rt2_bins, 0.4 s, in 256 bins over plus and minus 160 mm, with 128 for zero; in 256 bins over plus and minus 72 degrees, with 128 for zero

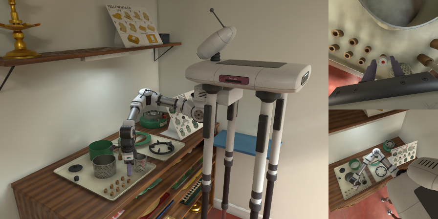R 443 417 894, 0 0 -100, 73 -68 0, 38. Base. Camera -401 1225 1613, 57 -76 -31, -80 -59 -2

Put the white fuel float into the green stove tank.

0 128 128 128 128 128 128 255 128 128 128
